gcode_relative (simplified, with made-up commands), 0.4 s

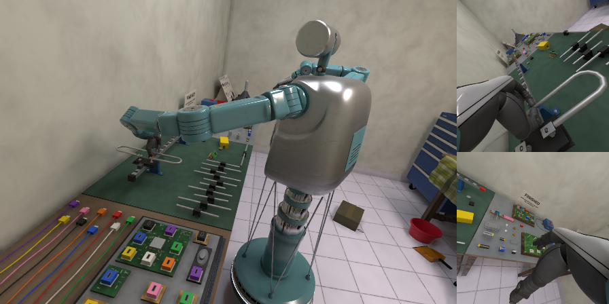R 414 -401 1085, 0 0 -100, 100 0 0, 96, tips 15 -12 123, 21 106 124, 4 106 125. L 492 443 889, -2 -6 -100, -52 85 -4, 0, tips 18 -38 105, 19 -54 108, 7 -44 63. Base. Camera -285 946 1376, 55 -71 -44, -74 -66 14

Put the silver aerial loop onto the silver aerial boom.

T2 G91 G1 X0.6 Y0.1 Z-14.7 A0.0 B0.0 C0.0 S0.1
T2 M100 (thumb) 0.6 0.6 1.5
T2 M100 (index) 0.4 0.4 -1.6
